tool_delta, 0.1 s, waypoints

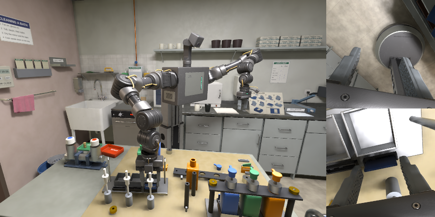R -56 483 589, 0 100 0, 100 0 -5, 57. L 589 291 1156, 0 100 0, -87 0 -50, 60. Base. Camera 553, 0 25 97, 100 0 0

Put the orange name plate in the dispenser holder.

R500536450500501501509 L500500500 B500500501
